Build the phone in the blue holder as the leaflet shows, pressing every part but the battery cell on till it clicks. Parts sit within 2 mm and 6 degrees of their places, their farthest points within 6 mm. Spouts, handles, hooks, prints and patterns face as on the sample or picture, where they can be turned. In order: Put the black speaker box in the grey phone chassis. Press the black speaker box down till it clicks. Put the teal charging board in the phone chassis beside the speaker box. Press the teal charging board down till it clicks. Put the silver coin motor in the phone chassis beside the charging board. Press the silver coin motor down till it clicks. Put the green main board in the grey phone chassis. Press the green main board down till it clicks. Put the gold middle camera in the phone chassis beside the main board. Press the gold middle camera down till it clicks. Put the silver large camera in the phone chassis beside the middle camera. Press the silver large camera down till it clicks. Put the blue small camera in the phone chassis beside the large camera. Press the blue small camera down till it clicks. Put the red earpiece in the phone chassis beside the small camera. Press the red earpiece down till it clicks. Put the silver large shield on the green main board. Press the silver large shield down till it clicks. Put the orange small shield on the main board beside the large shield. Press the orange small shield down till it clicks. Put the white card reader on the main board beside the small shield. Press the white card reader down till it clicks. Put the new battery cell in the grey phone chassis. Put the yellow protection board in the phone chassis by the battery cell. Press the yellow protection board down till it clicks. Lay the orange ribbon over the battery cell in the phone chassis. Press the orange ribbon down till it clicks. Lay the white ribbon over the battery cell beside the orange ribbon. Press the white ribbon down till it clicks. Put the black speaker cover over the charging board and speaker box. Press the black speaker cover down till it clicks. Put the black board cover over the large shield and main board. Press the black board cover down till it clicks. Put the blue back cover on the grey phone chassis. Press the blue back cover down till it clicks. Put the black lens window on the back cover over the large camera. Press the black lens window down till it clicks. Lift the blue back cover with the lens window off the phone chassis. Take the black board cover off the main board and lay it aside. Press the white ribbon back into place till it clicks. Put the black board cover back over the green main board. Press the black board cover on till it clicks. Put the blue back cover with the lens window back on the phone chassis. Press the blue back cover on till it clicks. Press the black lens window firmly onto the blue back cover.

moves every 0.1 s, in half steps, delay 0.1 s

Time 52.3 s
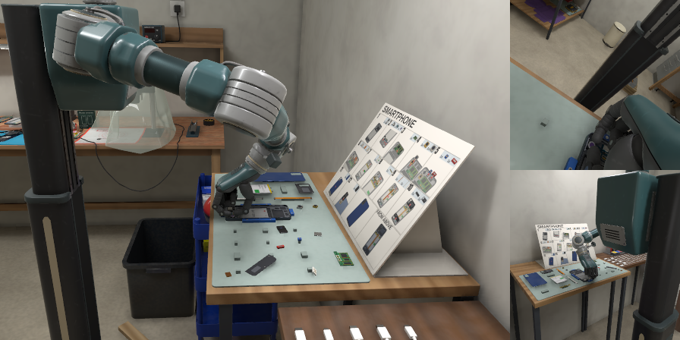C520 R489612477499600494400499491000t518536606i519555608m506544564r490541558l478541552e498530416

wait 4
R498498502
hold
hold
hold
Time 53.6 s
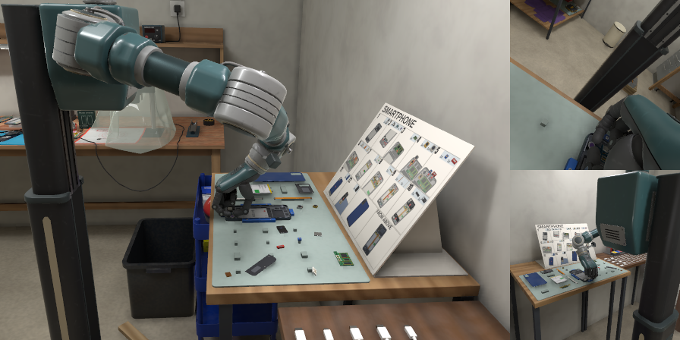C520 R489613477499600494400499491000t518535606i519555608m506544564r490541558l478541552e498530416

Rt500499500m500499505r500500502l501498503
Rm500499507r500499506l501497503
Ri500503500m500500502l501498503
Rm500500502l500500502
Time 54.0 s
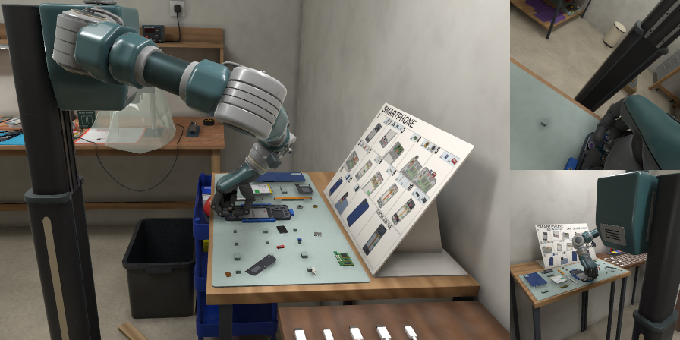C520 R489613477499600494400499491003t518533606i518559607m506543569r490541560l479539554e498530416

Ri500503501m500500502l500500501
Rm500500502l500500501
Ri500500501m500500502r500500501l500500502
hold
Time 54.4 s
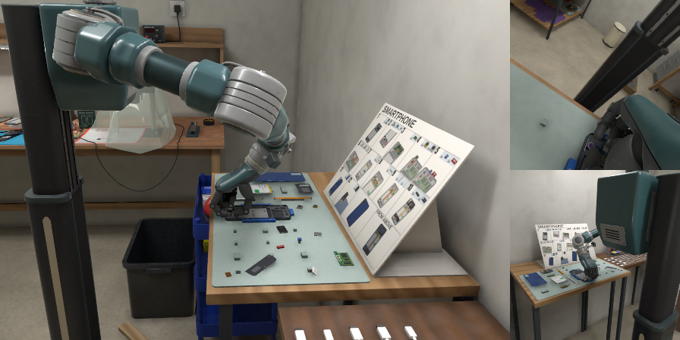C520 R488612477499600494400499491004t518534606i518561608m506543572r490540564l478539557e498530416

R498498502t500497500i499503500m500500502r500500501
R498484502t499491501i498509500r500500501l500500501
R500472502t499486500i498515499l500500501
R508472501497500495500t498483503i498516502m500500501r500500501l501500501
R518482501494500489500t497485507i498514507
